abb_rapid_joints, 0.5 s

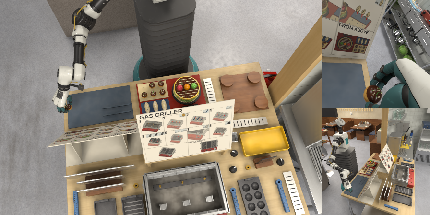R joints 3 57 73 34 -52 39, 406 -680 78, 0 0 -100, 71 -70 0, 29, tips 15 24 124, 24 68 126, 6 67 126, -10 40 58, -21 40 53. Torso joints 413. Base. Camera 1127 -327 1538, -36 9 -93, 28 96 -2
MoveAbsJ [2.9,56.6,72.7,34.3,-52.0,39.1], vmax, fine, tool0;
g_MoveTo 28.6;
Set_thumb [15.2,23.9,124.2];
Set_index [23.5,67.6,125.5];
Set_middle [6.1,67.3,125.6];
Set_ring [-9.6,40.4,58.0];
Set_little [-21.1,40.3,52.7];
Set_torso [413.4];
Set_base [0.0,0.0,0.0];

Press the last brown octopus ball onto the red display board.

MoveAbsJ [-5.3,60.3,82.0,37.4,-49.9,40.9], vmax, fine, tool0;
g_MoveTo 13.7;
Set_thumb [16.2,40.9,120.2];
Set_index [22.5,58.6,123.5];
Set_middle [6.1,59.3,122.5];
Set_ring [-10.1,43.1,55.7];
Set_little [-21.4,41.8,51.0];
Set_base [-0.1,0.0,0.0];
